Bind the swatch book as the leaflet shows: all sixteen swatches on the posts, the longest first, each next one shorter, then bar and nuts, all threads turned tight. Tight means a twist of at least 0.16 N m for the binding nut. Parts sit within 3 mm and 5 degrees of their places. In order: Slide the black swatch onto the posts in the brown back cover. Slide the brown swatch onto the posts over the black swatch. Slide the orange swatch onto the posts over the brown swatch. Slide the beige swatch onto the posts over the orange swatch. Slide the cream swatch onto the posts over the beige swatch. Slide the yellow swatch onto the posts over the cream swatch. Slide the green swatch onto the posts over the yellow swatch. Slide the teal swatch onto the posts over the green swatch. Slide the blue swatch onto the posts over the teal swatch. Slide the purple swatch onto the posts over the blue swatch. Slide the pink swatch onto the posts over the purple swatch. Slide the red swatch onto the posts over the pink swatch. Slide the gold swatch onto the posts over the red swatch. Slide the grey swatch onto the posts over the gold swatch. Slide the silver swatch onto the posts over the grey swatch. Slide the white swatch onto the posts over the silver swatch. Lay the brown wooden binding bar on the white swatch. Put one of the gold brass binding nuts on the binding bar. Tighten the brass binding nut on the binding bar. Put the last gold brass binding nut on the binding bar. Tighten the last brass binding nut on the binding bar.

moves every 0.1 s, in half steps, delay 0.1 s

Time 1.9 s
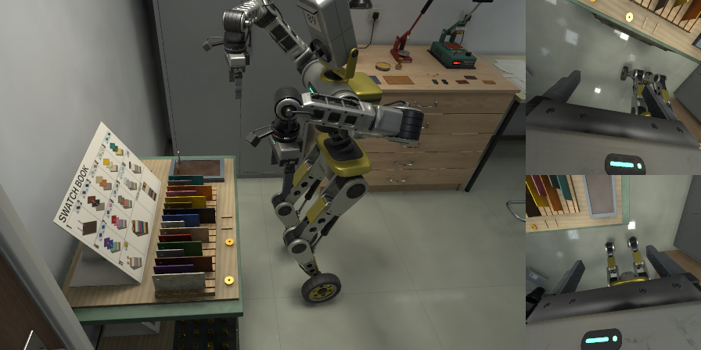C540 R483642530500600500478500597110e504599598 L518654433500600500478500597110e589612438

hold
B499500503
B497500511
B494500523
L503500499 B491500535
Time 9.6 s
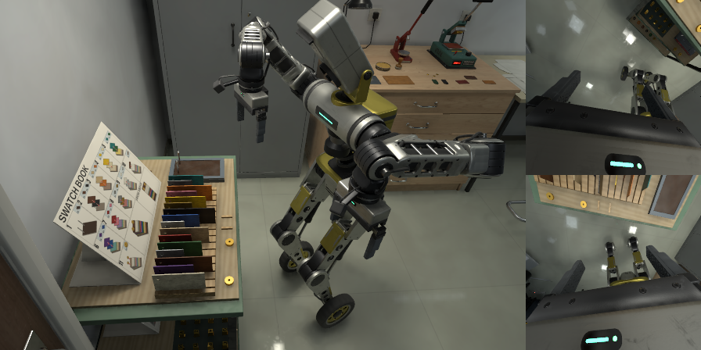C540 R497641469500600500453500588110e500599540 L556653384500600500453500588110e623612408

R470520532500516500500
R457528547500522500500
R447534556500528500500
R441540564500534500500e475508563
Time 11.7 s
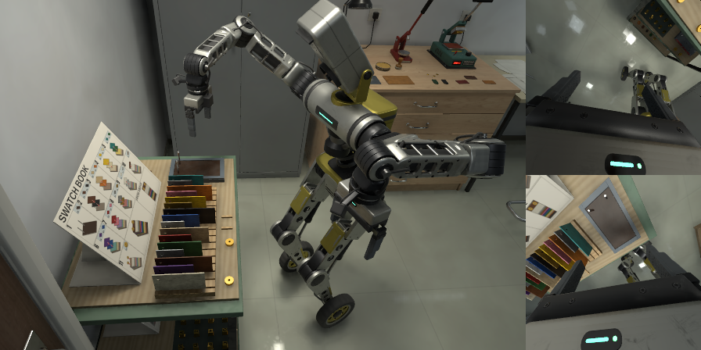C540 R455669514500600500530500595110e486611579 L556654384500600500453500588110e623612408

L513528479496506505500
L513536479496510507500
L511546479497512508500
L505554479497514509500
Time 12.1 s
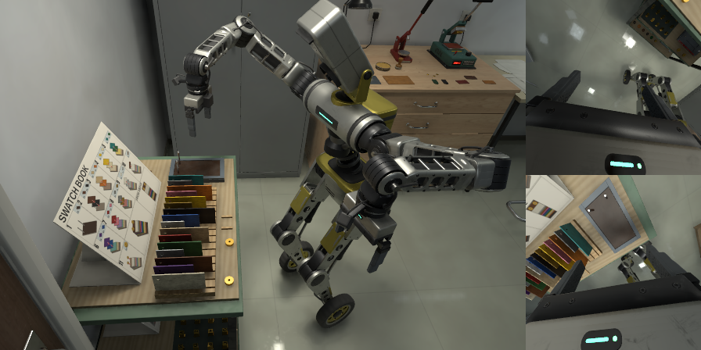C540 R455669514500600500530500595110e486611579 L559661380495600498458500591110e628619405

L496562480494518511500
L485566487492524512500
L472570495489528513500e504588480
L454570506489532515500e492596478
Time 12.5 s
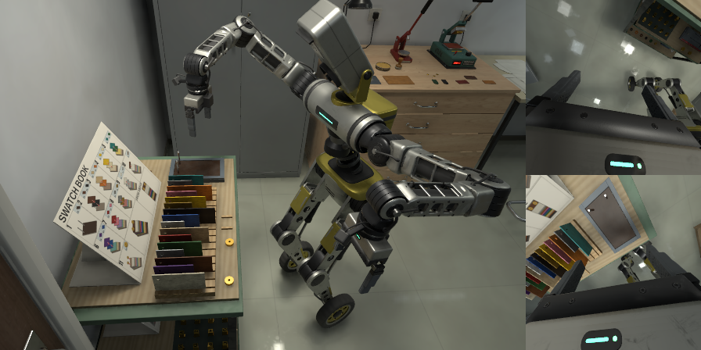C540 R455669514500600500530500595110e486611579 L557675376486599495473501596110e632634402

L434566516488534517500
L417558527487532519500e463592479
L399552542486528523500e448590485
L384538558485520525500e433582486
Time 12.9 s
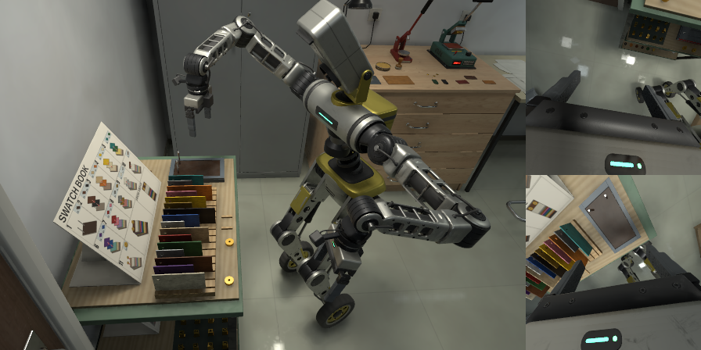C540 R455669514500600500530500595110e486611579 L542688381471595491496508600110e627655397

L374530574489510526500e417570489
L370514587494500530500e410556493
L375502597501492530500e408542497
L387492604504490531500e409526501
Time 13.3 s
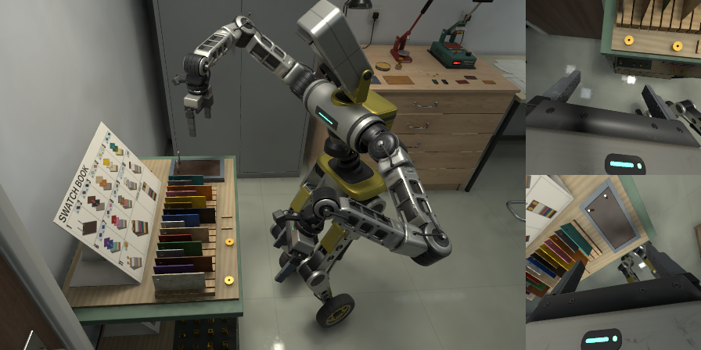C540 R455669514500600500530500595110e486611579 L514693397452587486499515599110e610671395

L399482607507490530500e410512504
L411476609509492530500e415504508
L424470607509494530500e421496509
L438470604508496528500e427490511
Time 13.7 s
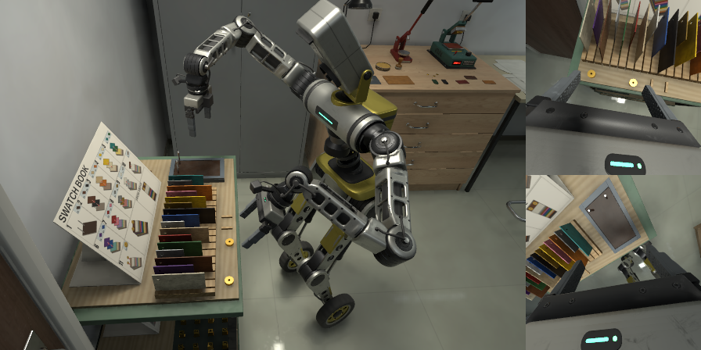C540 R455669514500600500530500595110e486611579 L493689421435575486491510599110e590675395

L451470597509500524500e435484512
L462472589508502522500e446482511
L473476575506504519500e453484514
L482480561506504515500e465486509
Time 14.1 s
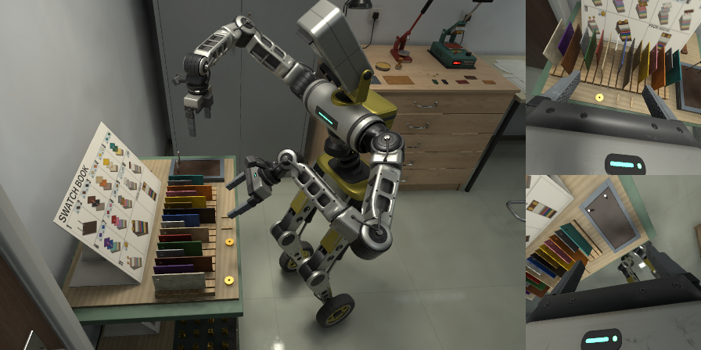C540 R455669514500600500530500595110e486611579 L483683441423563490489503599110e575672398

L487486546505504510500e474488508
L492490529502504507500e483492507
L497496514e493496502
hold
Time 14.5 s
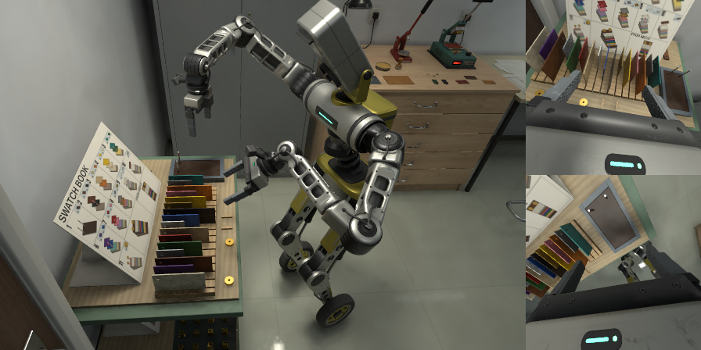C540 R455669514500600500530500595110e486611579 L480680450419558493491500600110e569669400

hold
hold
L498512499500500500460
L494526500500500500460
L492540499500500500460
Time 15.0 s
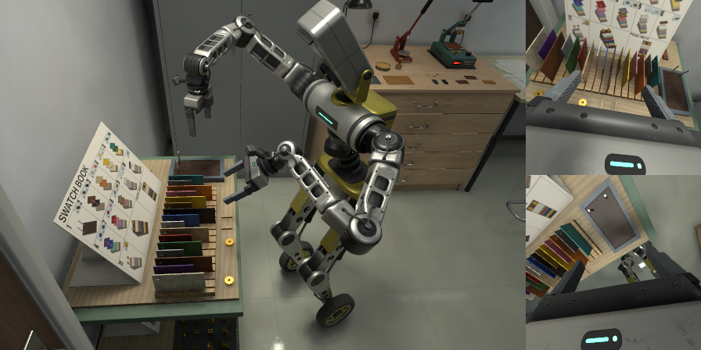C540 R455669514500600500530500595110e486611579 L480681450418557493492500600095e568669400

L492548499500500500460
L489552501502500501460
L487556500502500501484
L487556500
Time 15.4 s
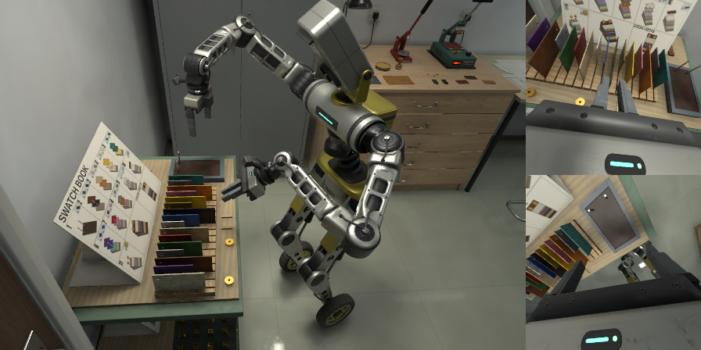C540 R455669514500600500530500595110e486611579 L478690450418557493492500600015e570675401

R502500501 L485554499e501520509
L479550499
R499500502500502500500 L475544498
L473534497
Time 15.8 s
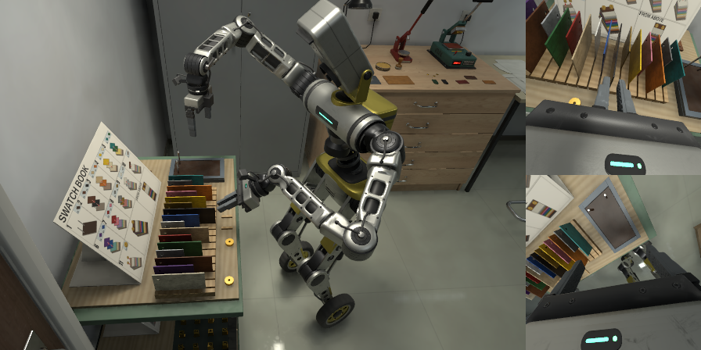C540 R455669514500600500530500595110e486611579 L474702450418557494492499600014e570680403

L475522498
L480514497
L485510499
L492506499
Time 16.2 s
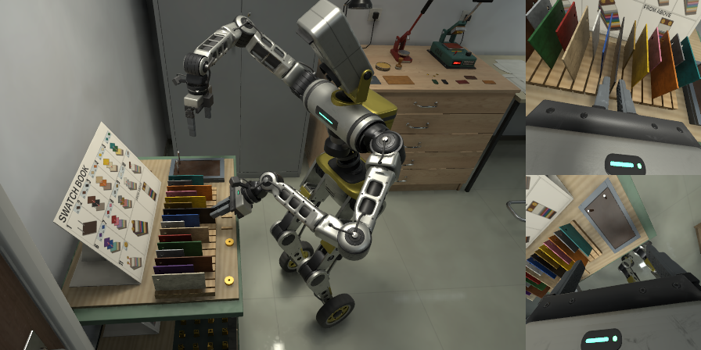C540 R455669514500600500531500595110e486611579 L469708450418557494492500600014e568683405

hold
hold
hold
R499502496 L500498500500500500486
R499504491500502500500
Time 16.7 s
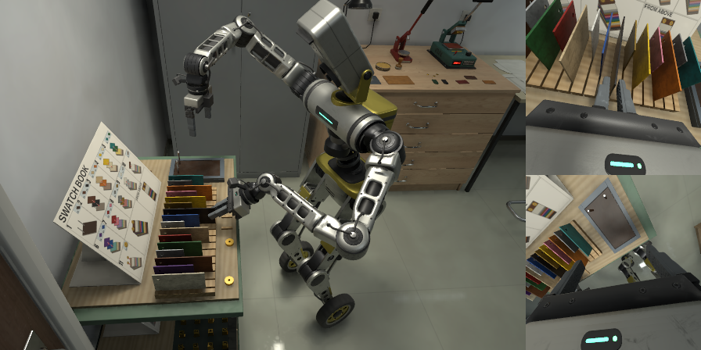C540 R455669514500600500531500595110e486611579 L468709449418557494492499600014e567683406

R496506486500504500500 L500500500
R497506484500506500500
R496506482500506500500 L500496500
R494508481500506500500 L502486501
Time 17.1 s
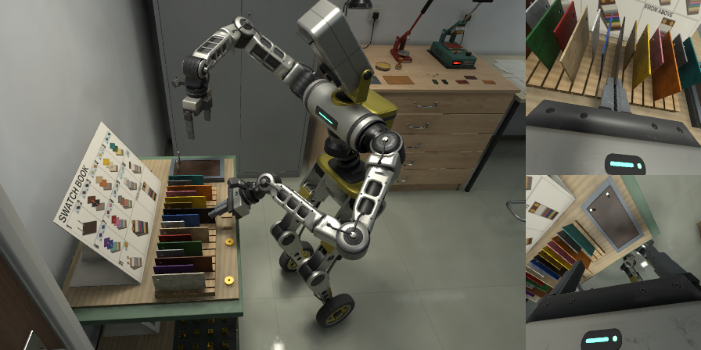C540 R455670511500600500534500594110e485611577 L468708449418557493492500600002e567683406

R494508479500506500500 L502466501
R495508477500506500500 L504448501
R494510475500508500500 L510434501e491466491
R492510474499508502500 L516428501e496464486
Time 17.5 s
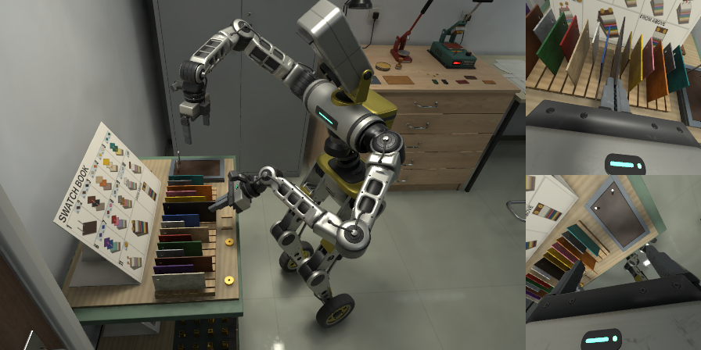C540 R453672506500600500538500592110e484612572 L469700450418557494492499600002e566680405

R492510474499508502500 L523428501497500501500e498462487
R492510472500508500500 L524432504495502503500
R492510472500508500500 L523448508484506505500
R493512470500508500500 L520470511472510509500
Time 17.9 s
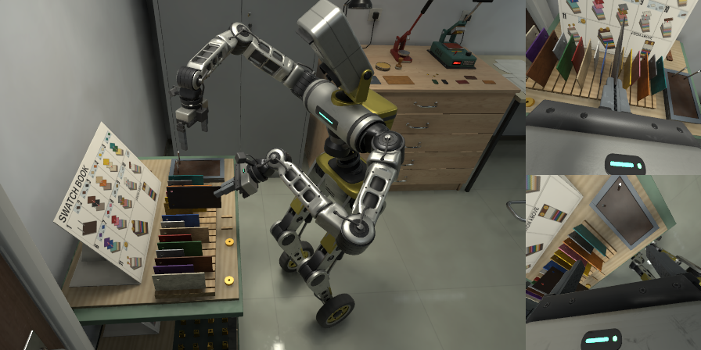C540 R452674500500600500544500590110e483613566 L474685450418556493493503600002e566672402

R493512470500510500500 L513490513460516514500
R491512470500510500500 L506506515453518516500
R491512470498508499500 L499514516446522518500
R491510470498508499500 L494514517441524518500
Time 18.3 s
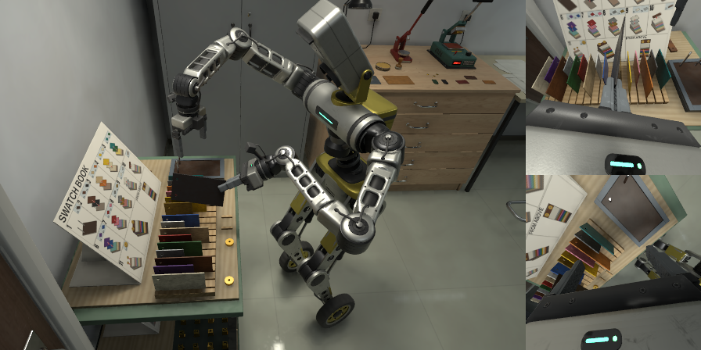C540 R450677494500600500550500587110e482614558 L476684453411544487503534594002e566671402

R492510472499510502500 L492514516436526521500e500500500
R492510472499510502500 L491514516434526522500e501498498
R492512474500508500500 L489512513434526520500
R492510474500508500500 L489508513436526521500
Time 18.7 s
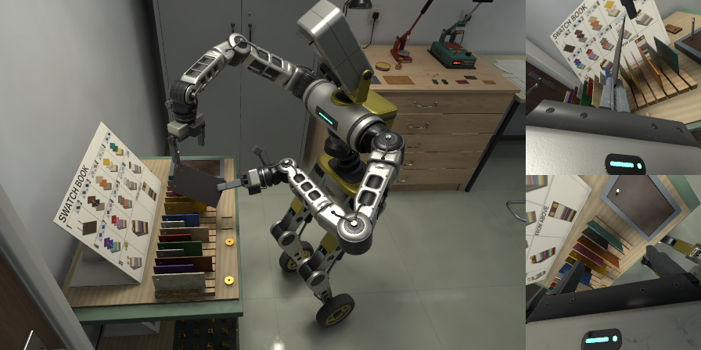C540 R448679488500600500556500583110e482617552 L474687457404524488510575566002e566671402

R494510475500508500500 L489506513439524520500
R496510475500506500500 L491506514443524519500
R495510477500506500500 L489502513448522516500e501488496
R494508479500506500500 L491502509455518515500e499484496
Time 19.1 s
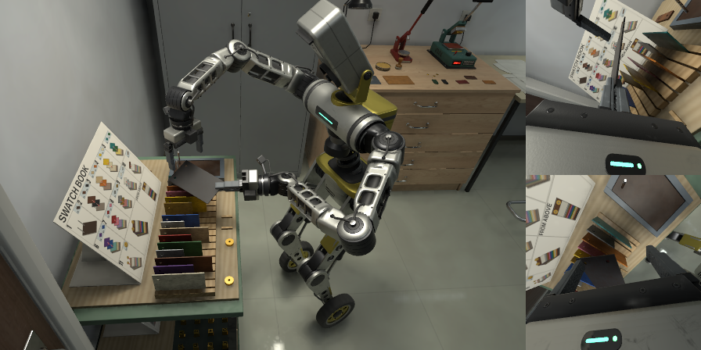C540 R447682482500600500560500580110e482620545 L472688460400507500507597525002e567671401

R493508483499506502500 L493500508465514511500
R495514484499504502500 L496500505476510509500
R496522486500504500500 L497500501488504504500
R497526489500504500500
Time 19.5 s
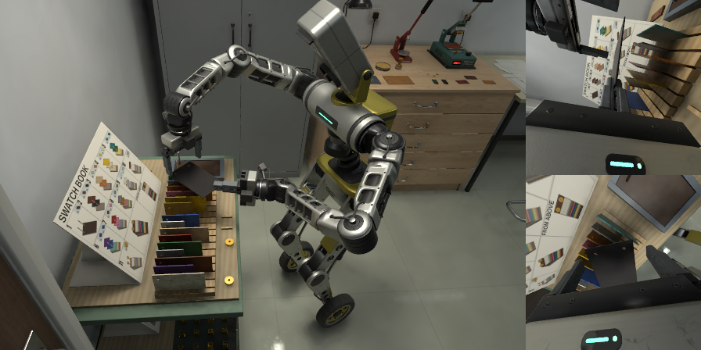C540 R446684478500600500563500577110e482622541 L471688461400500508500600501002e567668401

R497526495
R498520499
R500512500
hold
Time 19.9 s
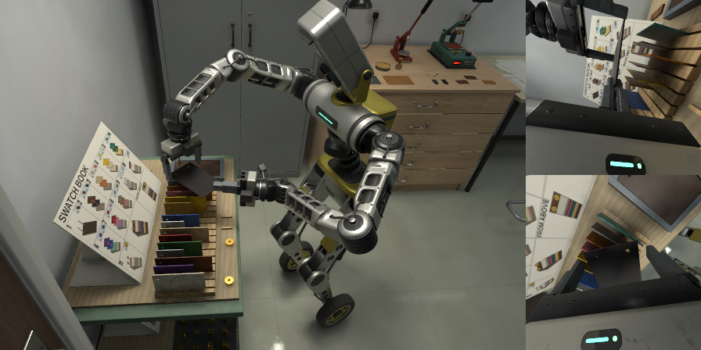C540 R445689477500600500564500576110e482625539 L470688461400500508500600500002e567668401

hold
hold
R500500500500500500465
hold
hold
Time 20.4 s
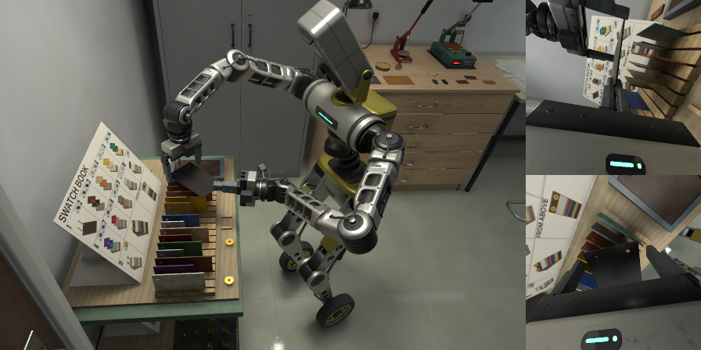C540 R445689477500600500564500576095e481625539 L470688461400500508500600500002e567668401

hold
L500500500500500500512
hold
hold
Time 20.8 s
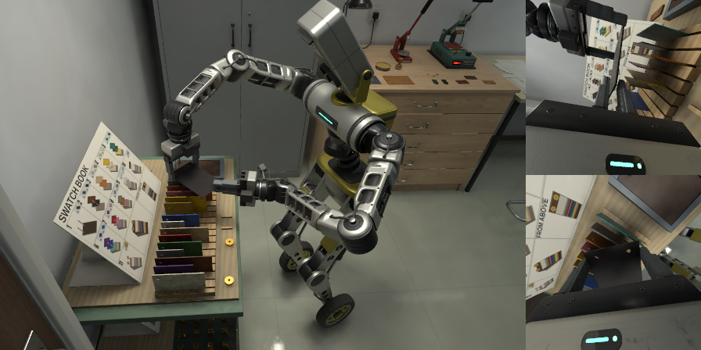C540 R445689477500600500564500576089e481625539 L470688461400500509500600500014e567668401

hold
R499500508500496500500 L504500499
R497502520500488500500 L515500499
R497502533500482500500 L526502492504498499500
R498504544500476500500 L532504479514494496500
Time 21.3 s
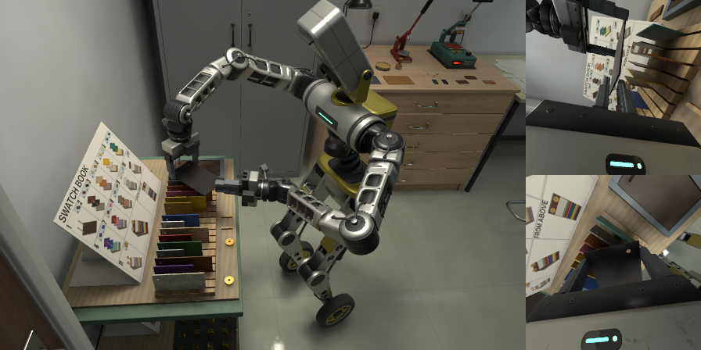C540 R445690480500600500560500580089e481625541 L473688461400500508500600501014e568669400

R495506553500470500500 L528506465523490493500
R495508559501466498500 L518512453535486489500e534498486
R494508563501464498500 L509516442545482485500
R495508566500462500500e496494562 L504516432552480484500
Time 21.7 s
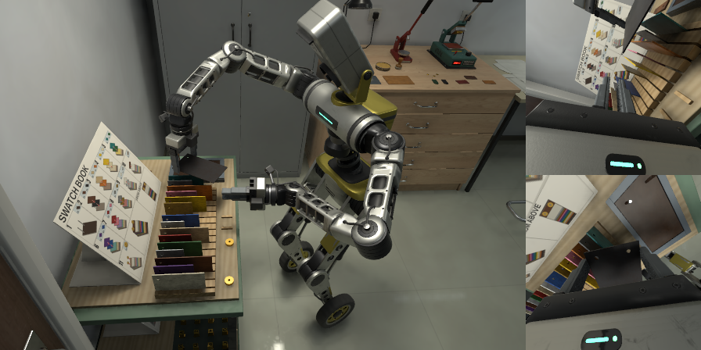C540 R444691492500600500540500592089e478624552 L478690452400506500506597522014e575669397

R495508566500462500500e497502566 L501520427559476482500
R495510566501462498500e492518567 L501520420564474479500
R494514563501464498500 L500522418564474479500
R496518558500468500500 L501520416564474479500
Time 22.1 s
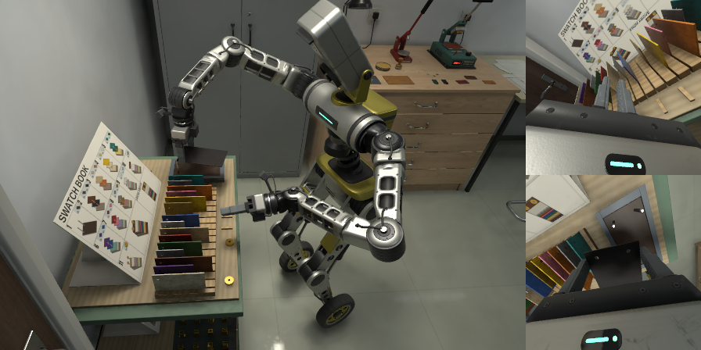C540 R443693506500600500512500599089e477625567 L478695436403522489510576564014e583668395

R497520547500474500500 L501522416566474480500
R496520539502478501500 L502520418564474479500
R498520525500486500500 L502520425559476480500
R499516510500494500500 L501516433554480482500
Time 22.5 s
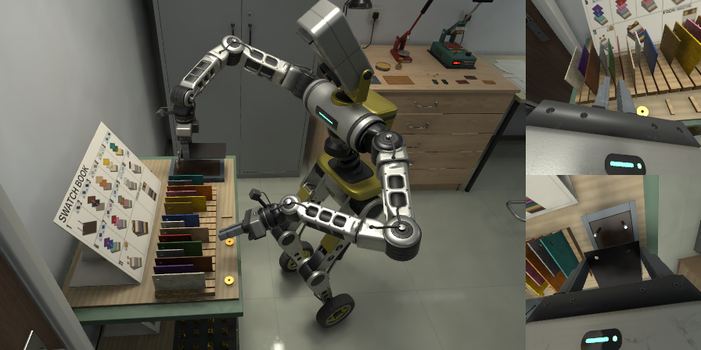C540 R442698516500600500493500600089e477628577 L479699418411543487504537593014e590664393

R499512502 L497516440547482484500e506470496
R500508500 L492520449540484486500
L485520463528488491500
L481520481515494494500
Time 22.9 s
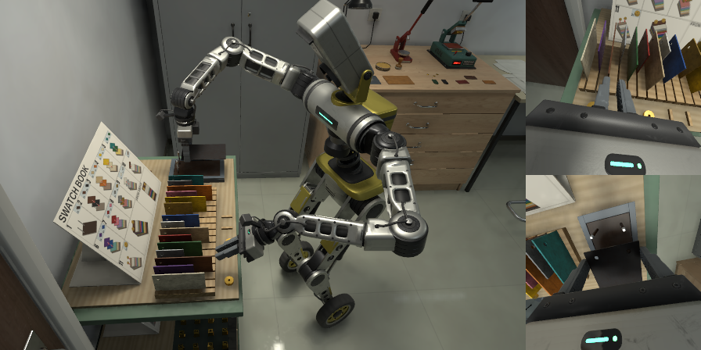C540 R442700516500600500491500600089e477629578 L477703406417556492493504600014e592659392

L479520493
L478518497
L480516497500500500500
L482512498
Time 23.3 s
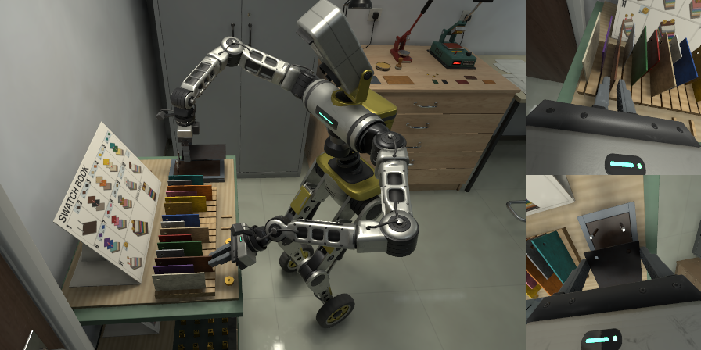C540 R442700516500600500492500600089e477629578 L473707404418557493492500600014e587659393

L487508500
hold
hold
hold
R490500499 L500500500500500500486
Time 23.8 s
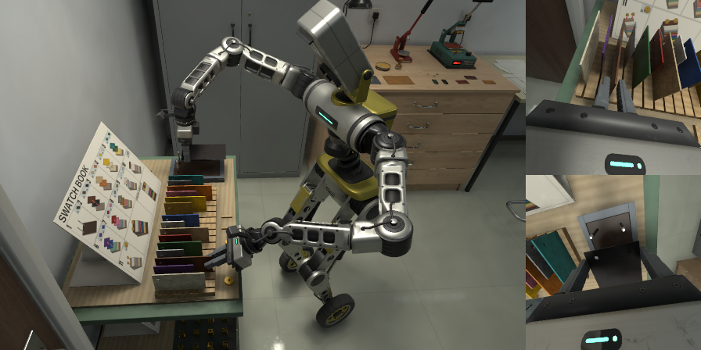C540 R442700516500600500492500600089e477629578 L471708404418557493492500600014e584660393

R478500497
R470502496
R468504496 L500500500
R475508498 L500496500
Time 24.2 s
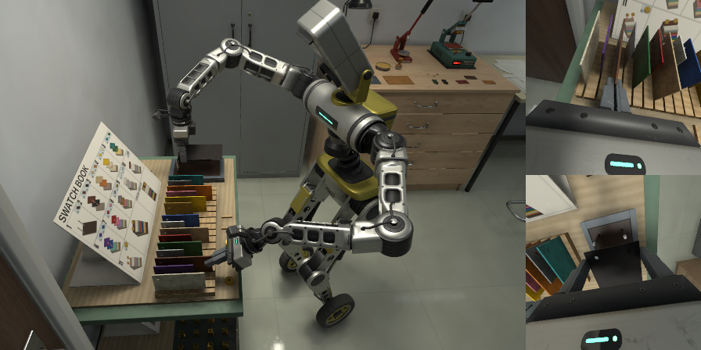C540 R438700516500600500492500600089e476630575 L471708404418557493492500600002e584660393

R485512499 L500486500
R494512500 L502466501
R498512499 L506450502
R500518500 L512436502
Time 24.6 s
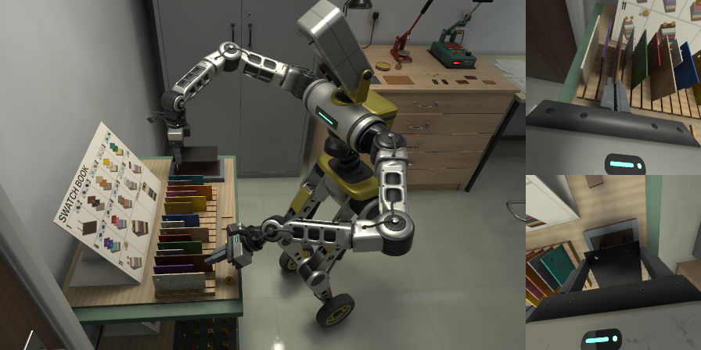C540 R434702516500600500491500600089e475632573 L471705404418557493491500600002e585659393

R500526500 L516428501
R500532500 L522426503497500501500
R500536500e499510497 L525432508495502503500e527470496
R500538500 L522448522486506504500
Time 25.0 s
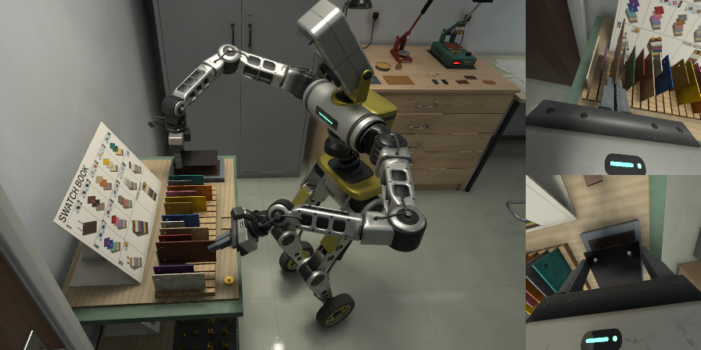C540 R434708515500600500492500600089e474635573 L474690404418557493491501600002e589653392

R500540500 L518466535477510507500
R500534500 L510488546467512510500
R500524500500500500521 L502504556460516514500
R502514501 L495510566454520516500
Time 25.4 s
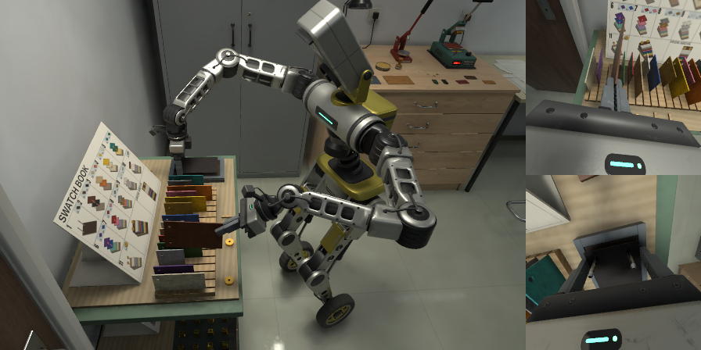C540 R434716515500600500492500600089e474638571 L478682411415552489497517599002e592651392

R500504500 L492512569450522517500
R500488500 L489512572446522518500
R500472500 L488512574443522519500
R500446500 L487512576441524520500e454526512
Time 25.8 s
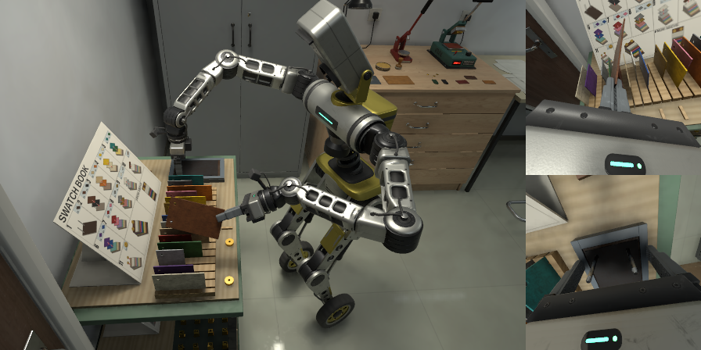C540 R434717516500600500492500600110e473638571 L477685426408536486508552585002e586657393

R501424498500502500500 L487510576441524520500
R503406492500506500500 L486508573443524519500
R506402481500512500500 L485508571446522518500
R513408456500524500500e511454466 L486504567447520518500e454514518
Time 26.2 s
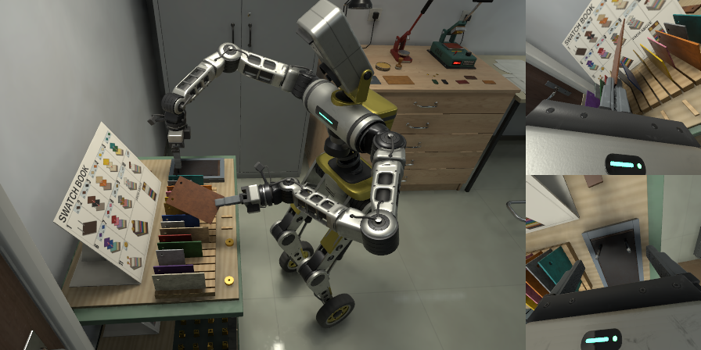C540 R434701515500600500494500600110e475632573 L474687442402518492511584553002e576662396

R519420430500538500500 L487504563450520517500e458506518
R525446411500550500500 L488502555455518515500e465504516
R529474400501558498500 L489502547462516513500e470498513
R529496400501558498500 L492502537472512509500e477500511
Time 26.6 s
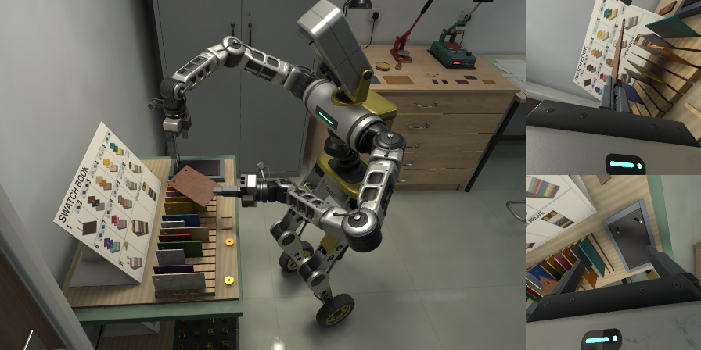C540 R438685501499600500520501598110e478623562 L471688456400504502504598517002e567665399

R528506404500556500500 L494500525479508506500
R523516419499546502500 L497500514489504503500
R518522439500536500500
R509524467498520499500 L499500502
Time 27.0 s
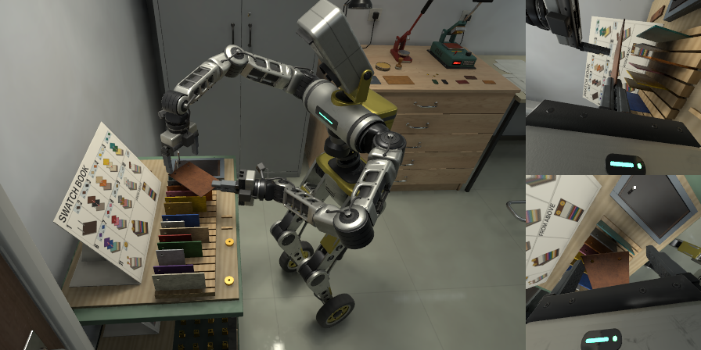C540 R444685481500600500557500582110e480624543 L469688462400500509500600500002e563664401

R501520490
R500512500
hold
hold
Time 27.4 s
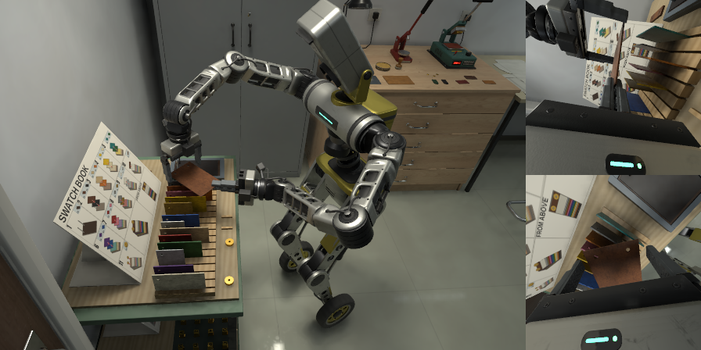C540 R445689477500600500564500577110e481627540 L469688462400500509500600500002e563664402

hold
R499500502500500500465
hold
hold
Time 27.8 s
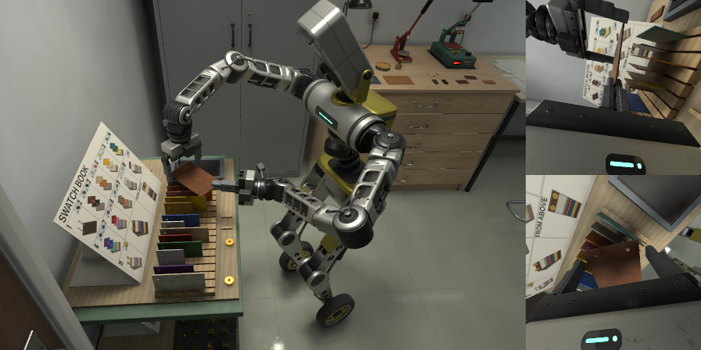C540 R445689477500600500564500577092e481627540 L469688462400500509500600500002e563664402

L501500498
L501500498500500500512
hold
hold
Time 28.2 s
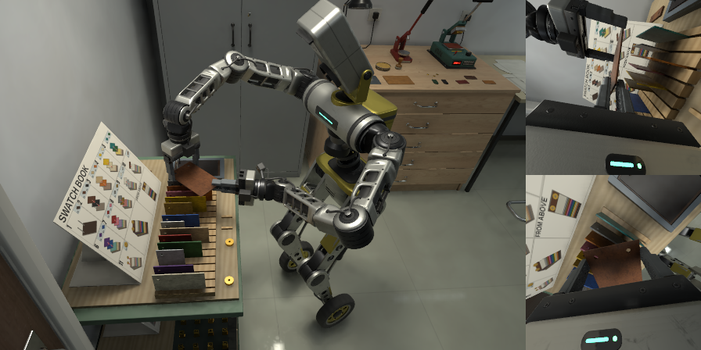C540 R446690477500600500564500577089e481627540 L469688462400500509500600500014e563664401

hold
L502500501
R498500512500494500500 L511500499
R497502527500484500500 L522500499502500501500
R497504541500476500500 L527504501509496497500
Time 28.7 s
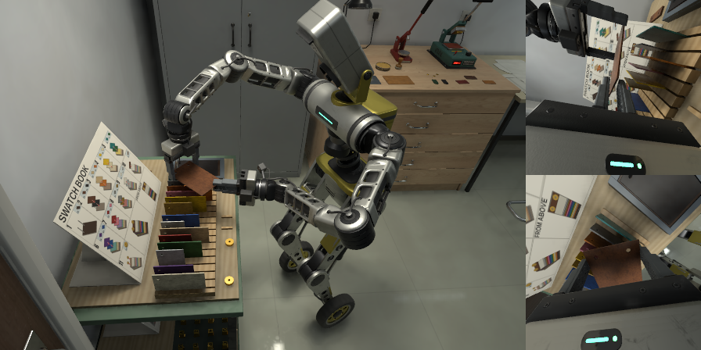C540 R445690479500600500561500579089e480627541 L471688462400500509500600500014e564665401

R496506549500472500500 L528508505522490492500
R496506556500468500500 L518512510537484489500
R494508561500466500500 L506514515549480485500e477528520
R495508566500464500500e494494561 L497518520559476480500e468530527
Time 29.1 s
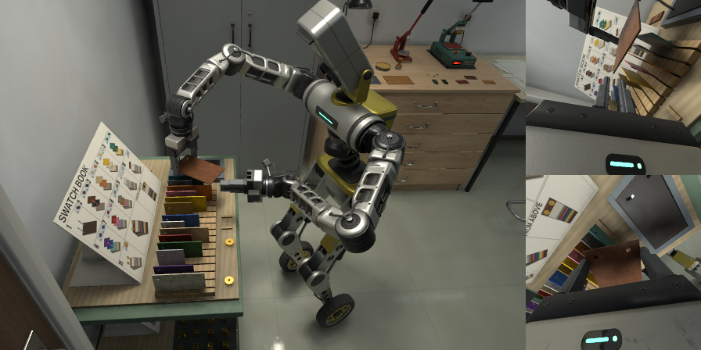C540 R444691490500600500542500591089e478625552 L476690463400505501505598521014e565668401

R494508568501462498500e498494563 L492522523566474478500e466536533
R495508566500462500500 L492526525573472478500e466542537
R495512566502464501500 L492526525575470477500
R497516560502468501500 L490524524573470476500
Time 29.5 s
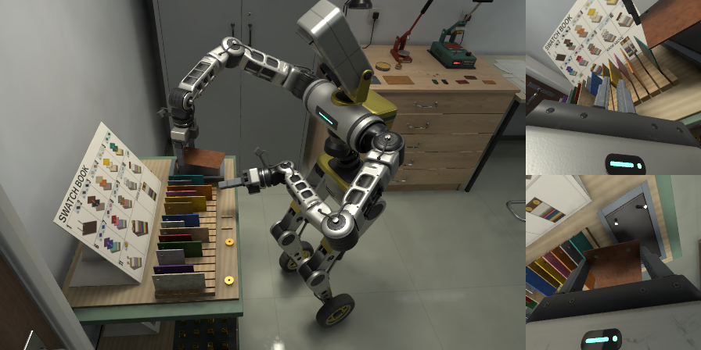C540 R443693504499600499515501599089e477625565 L474695468404525489510572568014e558676408

R497518554501470498500 L490522522571470475500
R496520543501476498500 L492522523568472479500
R497520533500482500500 L491522520561476480500e490528528
R499518516500490500500 L487522515552480484500e492520523
